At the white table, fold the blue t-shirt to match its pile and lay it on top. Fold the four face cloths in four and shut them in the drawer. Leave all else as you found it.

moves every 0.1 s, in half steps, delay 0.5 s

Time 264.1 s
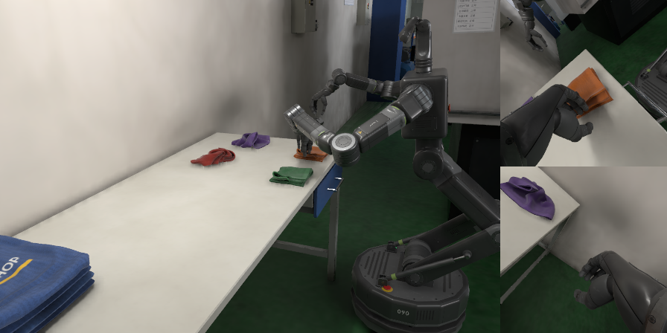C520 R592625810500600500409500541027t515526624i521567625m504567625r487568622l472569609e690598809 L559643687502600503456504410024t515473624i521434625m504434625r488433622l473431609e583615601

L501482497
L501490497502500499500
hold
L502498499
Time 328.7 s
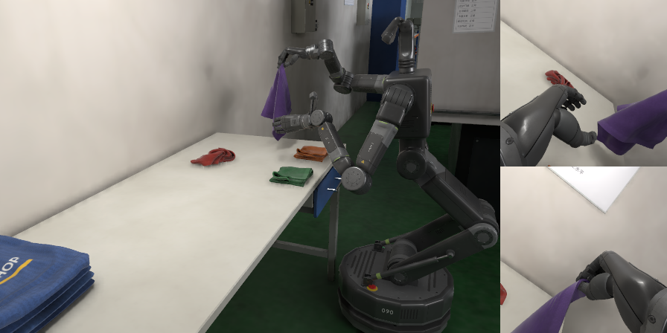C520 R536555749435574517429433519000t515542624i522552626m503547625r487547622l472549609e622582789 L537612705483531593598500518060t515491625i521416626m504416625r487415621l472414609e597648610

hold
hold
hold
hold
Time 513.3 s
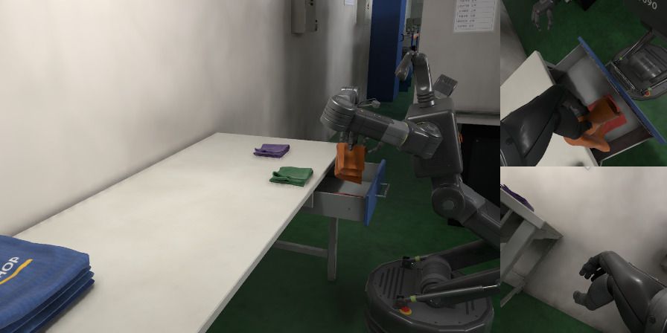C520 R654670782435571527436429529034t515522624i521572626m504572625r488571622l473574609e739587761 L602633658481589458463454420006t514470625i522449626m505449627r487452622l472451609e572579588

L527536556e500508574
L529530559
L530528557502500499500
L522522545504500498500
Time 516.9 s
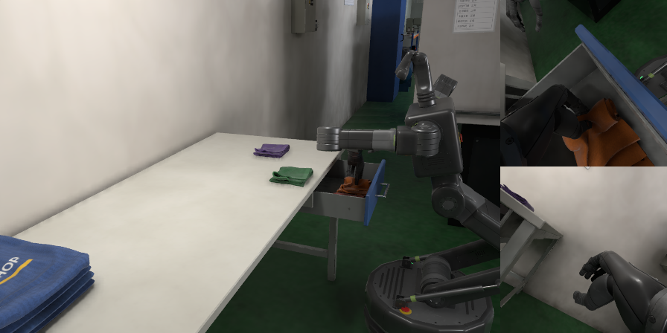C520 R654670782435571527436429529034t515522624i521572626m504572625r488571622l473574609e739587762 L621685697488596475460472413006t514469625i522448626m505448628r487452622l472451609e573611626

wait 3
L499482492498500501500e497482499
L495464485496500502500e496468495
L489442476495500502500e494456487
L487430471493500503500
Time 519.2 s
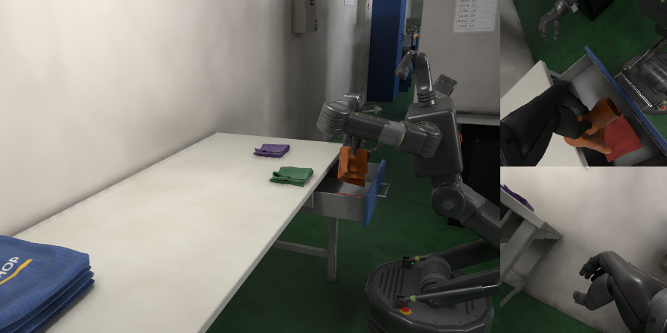C520 R654670781435571527436429529034t515522624i521572626m504572625r488571622l473574609e739587762 L607637668485593467461464415006t514469625i522448626m505448627r487452622l472451609e569585596

L466484423
L465488422498500501500
L467490421e528516420
L467492421e534516424
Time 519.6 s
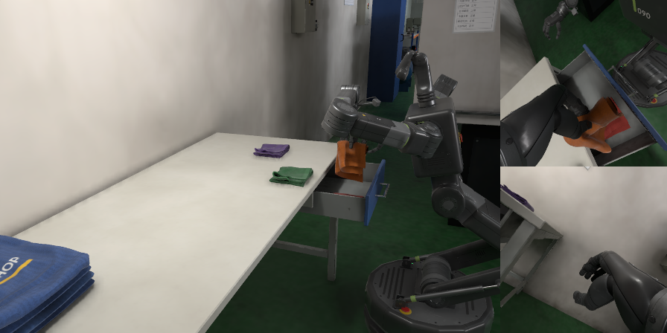C520 R654670782435571527436429529034t515522624i521572626m504572625r488571622l473574609e739587762 L601627655485593467461464415006t514469625i522448626m505448627r487452622l472451609e571582581

L464494420e535520427
L465496421
L466502423498500501500
L468514429496500502500
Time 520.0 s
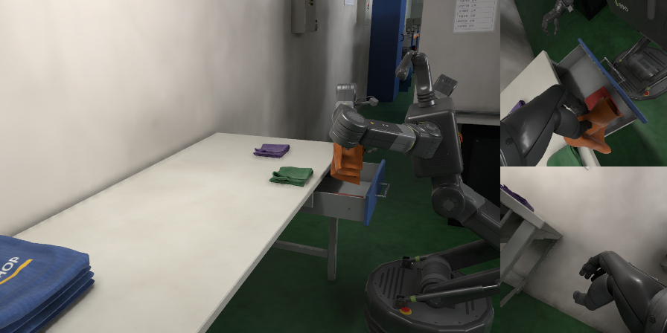C520 R654670781435571527436429529034t515522624i521572626m504572625r488571622l473574609e739587762 L593624638485593467461464415006t514469625i522448626m505448627r487452622l472451609e577587560

L475538443491500504500
L484562463487500506500
L499570498487500506500
L513566529489500505500e474504529
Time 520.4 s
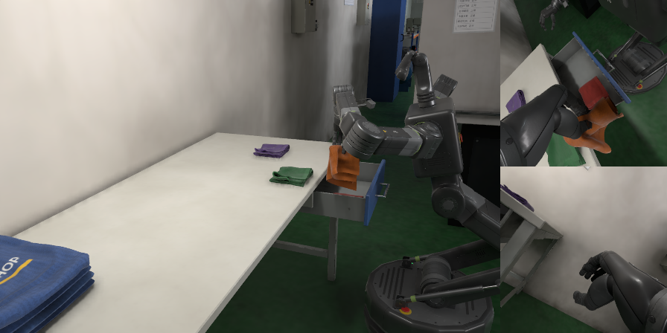C520 R654670781435571527436429529034t515522624i521572626m504572625r488571622l473574609e739587762 L587623624485593467461464415006t514469625i522448626m505448627r487452622l472451609e583590548

L526550554e461492550
L531534565
L529518559
L521508543
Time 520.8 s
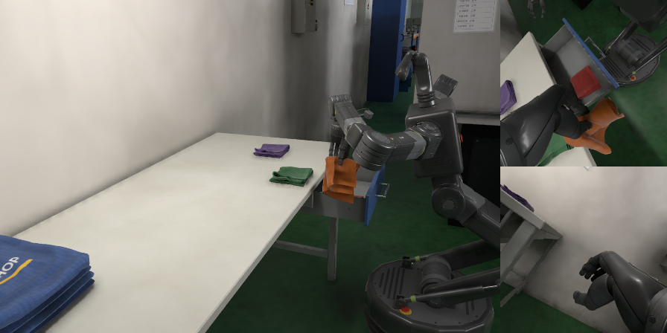C520 R654670781435571527436429529034t515522624i521572626m504572625r488571622l473574609e739587762 L582633613482591461463458418006t514469625i522448626m505449627r487452622l472451609e588596540

L511500524
hold
hold
L501498497
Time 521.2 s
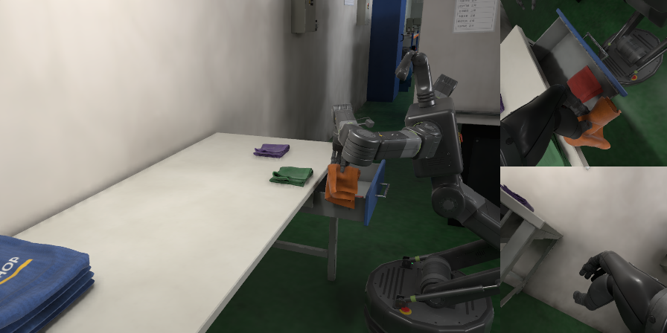C520 R654670782435571527436429529034t515522624i521572626m504572625r488571622l473574609e739587762 L587642624481589458463454419006t514469625i522449626m505449627r487452622l472451609e581596548

hold
hold
hold
L501498497498500501500
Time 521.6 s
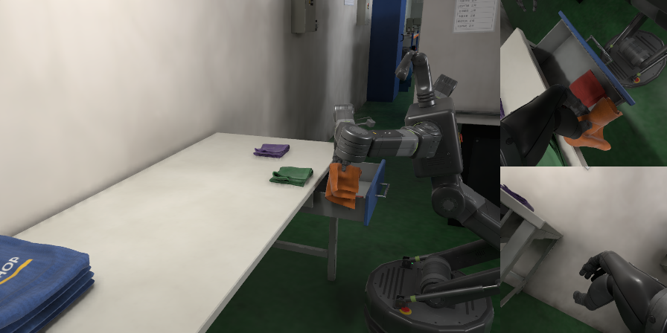C520 R654670782435571527436429529034t515522624i521572626m504572625r488571622l473574609e739587762 L589643629481589458463454419006t514469625i522449626m505449627r487452622l472451609e578595555

hold
hold
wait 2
L501508502498500501500
L502518505495500502500
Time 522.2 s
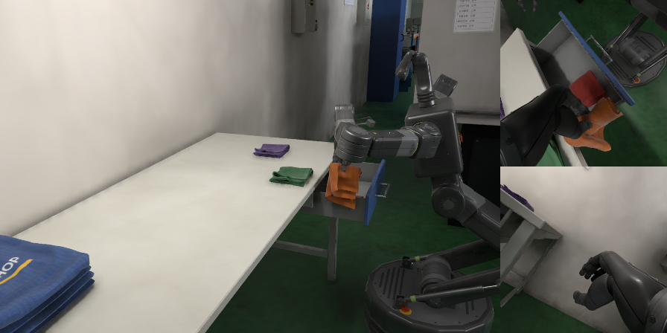C520 R654670781435571527436429529034t515522624i521572626m504572625r488571622l473574609e739587762 L589643629481589458463454419006t514469625i522449626m505449627r487452622l472451609e578595555

L506528508493502503500
L508536512492502506500
L509540516492500506500
L509540516491500504500
L510538517493500503500e483504540
L511536519493500503500
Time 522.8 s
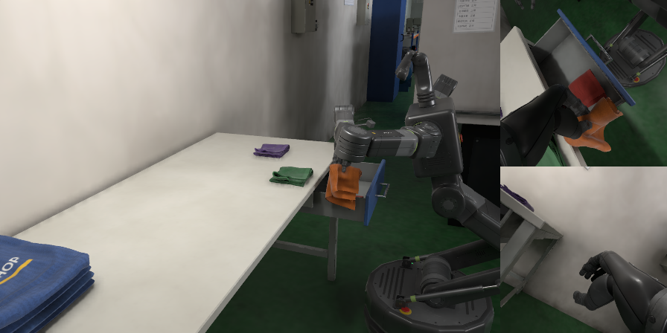C520 R654670781435571527436429529034t515522624i521572626m504572625r488571622l473574609e739587762 L589645629480588456464452420006t514469625i522449626m505449627r487452622l472451609e577596556

L510536522495500502500
L511536524495500502500
L512534523
L513532525497500503500
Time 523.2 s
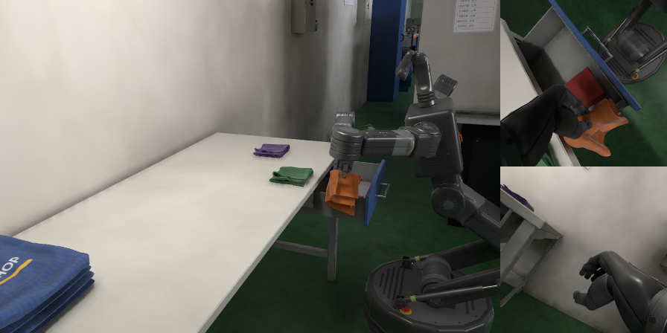C520 R654670782435571527436429529034t515522624i521572626m504572625r488571622l473574609e739587762 L591653632477584451465446423006t514469625i522449626m505449627r487452622l472451609e573598564

L513530525
L513530525502500499500
L514528527
L515526528504500498500
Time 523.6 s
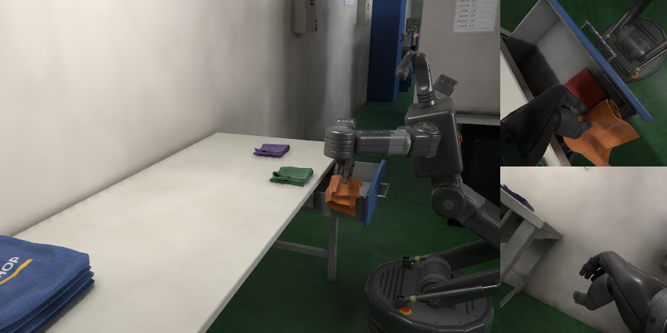C520 R654670782435571527436429529034t515522624i521572626m504572625r488571622l473574609e739587762 L593661638476581447466441426006t514469625i522449626m505449627r487452622l472451609e569600575

L515524528504500498500
L516522530504500498500
L517520532505500498500e498510534
L517518534506500499500
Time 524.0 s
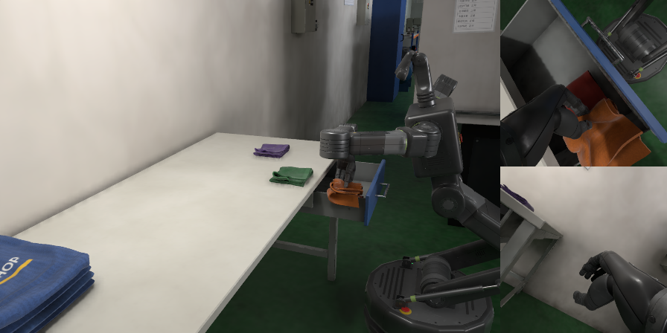C520 R654670782435571527436429529034t515522624i521572626m504572625r488571622l473574609e739587762 L596668643476581447466441426006t514469625i522449626m505449627r487452622l472451609e567604582

L517516534508500499500
L517514532507500497500
L514508527507502497500
L511504519505500498500
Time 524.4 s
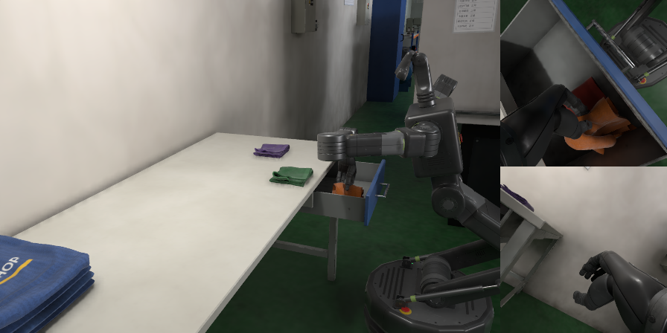C520 R654670782435571527436429529034t515522624i521572626m504572625r488571622l473574609e739587761 L598673649477582448466443425006t514469625i522449626m505449627r487452622l472451609e567607587

L507500510504500498500
hold
hold
hold
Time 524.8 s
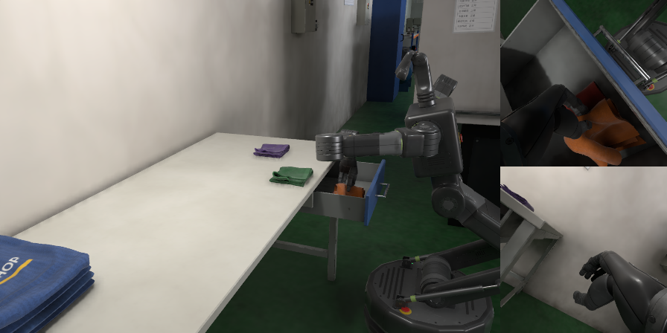C520 R654670782435571527436429529034t515522624i521572626m504572625r488571622l473574609e739587762 L602677656478585452465447423006t514469625i522449626m505449627r487452622l472451609e566610594

hold
hold
L503500507
L507500516502500499500
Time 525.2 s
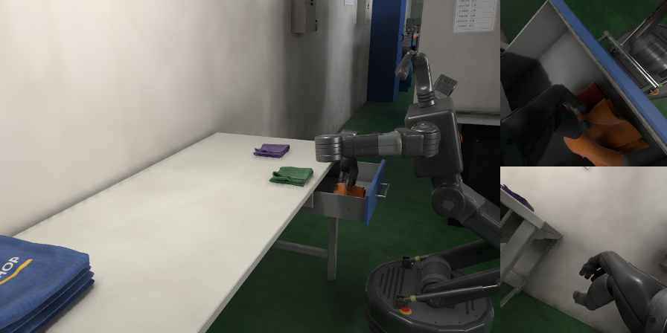C520 R654670782435571527436429529034t515522624i521572626m504572625r488571622l473574609e739587762 L603677659479586454464450422006t514469625i522448626m505449627r487452622l472451609e566611596

L512500527504500498500
L515500533505500498500
L516500537
L517500538504500498500
L517500538506500499500
L517500538506500499500
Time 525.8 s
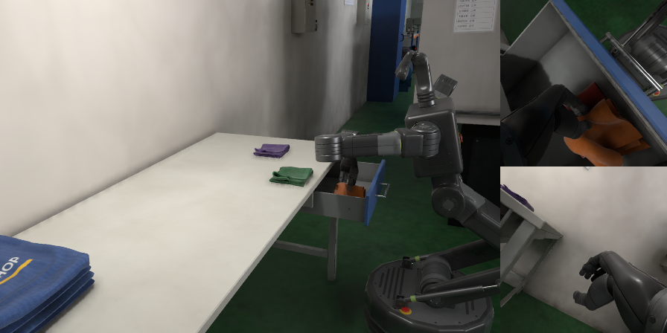C520 R654670782435571527436429529034t515522624i521572626m504572625r488571622l473574609e739587762 L604678663479587455464451421006t514469625i522448626m505448627r487452622l472451609e567612599

L517498538505500498500e506500537
L517498538505500498500
L517498538505500498500
L517498538505500498500
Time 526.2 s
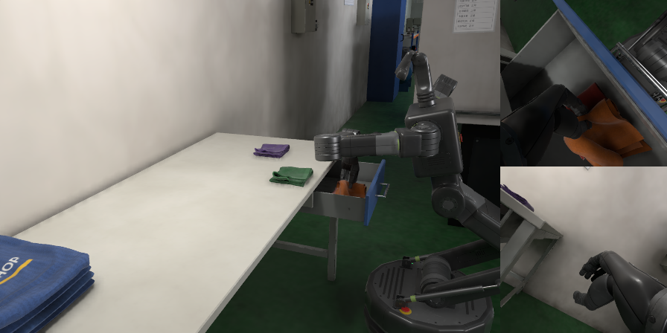C520 R654670782435571527436429529034t515522624i521572626m504572625r488571622l473574609e739587762 L607678670481588457463453420006t514469625i522448626m505448627r487452622l472451609e567613604

L517498538
L517498538504500498500
L519498538505500498500
L519498538505500498500
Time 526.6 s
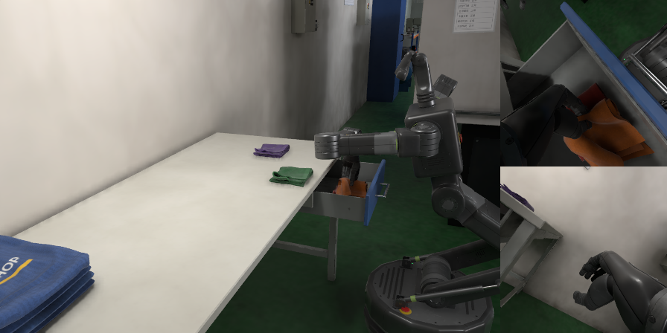C520 R654670782435571527436429529034t515522624i521572626m504572625r488571622l473574609e739587761 L611678679482590460463456418006t514469625i522448626m505448628r487452622l472451609e569614613

L517498538506500499500
L516498537506500499500
L515498528i496527486
L512498521504500498500
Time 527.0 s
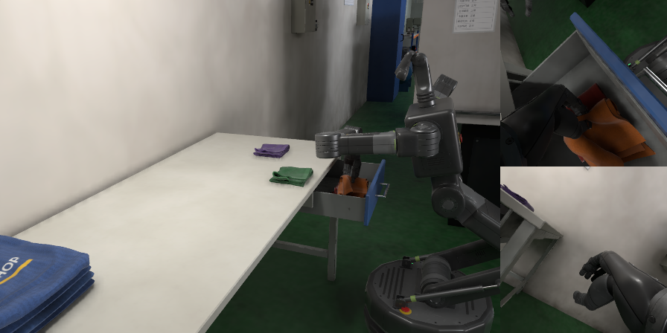C520 R654670782435571527436429529034t515522624i521572626m504572625r488571622l473574609e739587761 L614678687483591462462458417006t514469625i522448626m505448628r487452622l472451609e570615619

hold
hold
hold
hold
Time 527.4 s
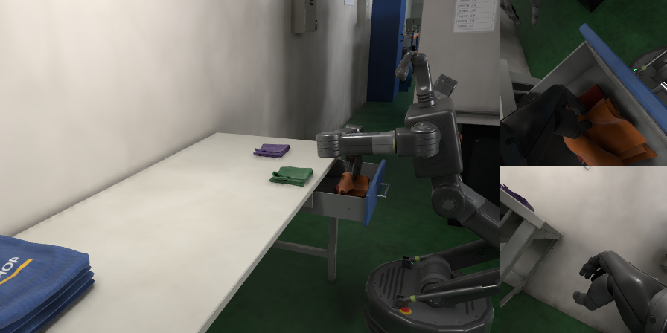C520 R654670782435571527436429529034t515522624i521572626m504572625r488571622l473574609e739587761 L617679695484592465462462416006t514468625i522448626m505448628r487452622l472451609e573617625

L501496502504500498500t507455477
L502496504507500497500t505463483i497520491m500511493r500497500l499496501
L503496503509500496500t503485495i499501498m499496497r500489501l498486501
L503496501509500496500t501507499i499484499m499483497r499480500l499478500e496500491
L503496501509500496500t501512500i499482500m500486499r500477500l500483500
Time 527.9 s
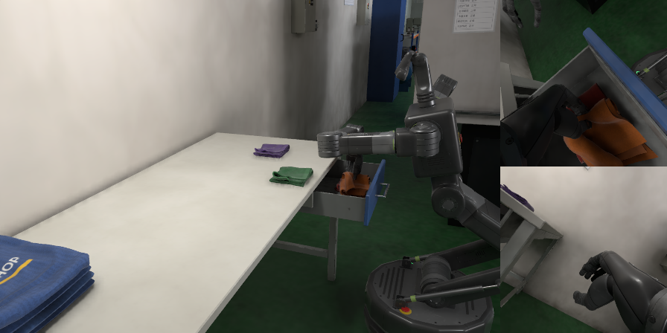C520 R654670782435571527436429529034t515522624i521572626m504572625r488571622l473574609e739587761 L618679697484593466462463416006t514468625i522448626m505448628r487452622l472451609e574617627

L503496501509500496500t502514500i499483498m500485498r501486499l502488499
L503496503509500496500i499490498m500492499l502494499
L502496504509500496500t500502500i500498499m500497500
L501496502509500496500t500499500i500502500
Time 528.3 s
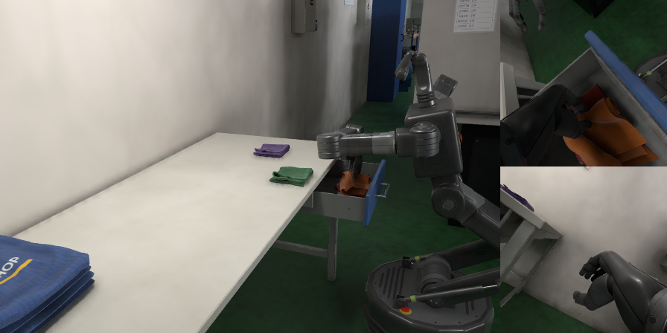C520 R654670782435571527436429529034t515522624i521572626m504572625r488571622l473574609e739587761 L619678698486595470461467414009t513467624i522443627m504443627r487445622l471442610e573618626

L503496501509500496500
L503496501509500496500m500501500
L503494503509500496500
L501486502509500496500
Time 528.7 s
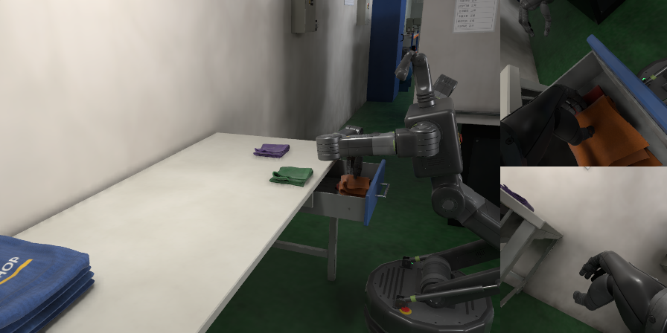C520 R654670782435571527436429529034t515522624i521572626m504572625r488571622l473574609e739587761 L619678699489597476460474412040t515481624i521425625m504426625r488427622l472426609e572619624

L502474499507500497500
L501458497507500497500
L501444497509500496500
L499438494507500497500
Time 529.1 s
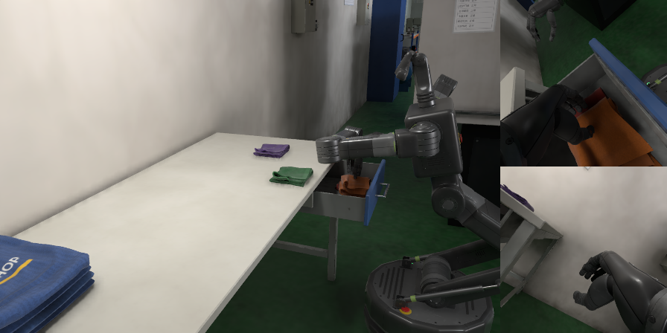C520 R654670782435571527436429529034t515522624i521572626m504572625r488571622l473574609e739587761 L620678700492598483459481411037t515479624i521427625m504427626r488427622l473425609e572620621

L499438492505500498500
L496440486
L496446482502500499500e493466485
L496454482
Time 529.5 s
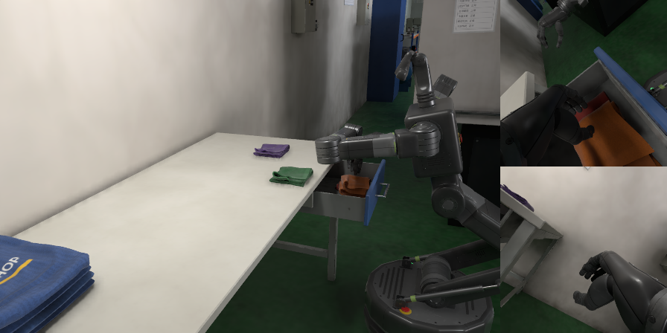C520 R654670782435571527436429529034t515522624i521572626m504572625r488571622l473574609e739587761 L620672701494599488459487410037t515479624i521427625m504428626r488427622l473425609e571620619

L496464486
L498482490
hold
hold
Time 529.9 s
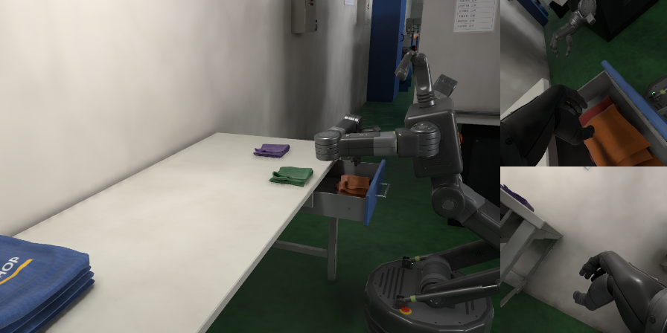C520 R654670782435571527436429529034t515522624i521572626m504572625r488571622l473574609e739587761 L620660699496600492459491409037t515479624i521427625m504428626r488427622l473425609e569615616

hold
L506504499496500502500
L513510499489500505500
L520516500484500507500
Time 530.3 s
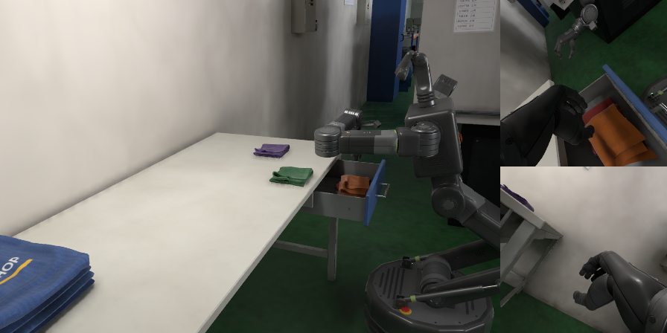C520 R654670782435571527436429529034t515522624i521572626m504572625r488571622l473574609e739587761 L619654697496600492459491409037t515479624i521427625m504428626r488427622l473425609e568610613

L524522500480500509500
L526526499478500510500
L523528498478500510500
L518530496482500508500
L514532496484500507500
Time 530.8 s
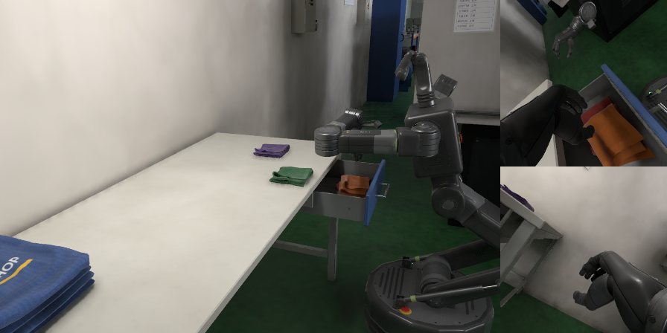C520 R654670782435571527436429529034t515522624i521572626m504572625r488571622l473574609e739587761 L620655697494599487459486410037t515479624i521427625m504428626r488427622l473425609e570609617

L510534498487500506500
L506534495489500505500
L502530490493500503500
L497524484495500502500
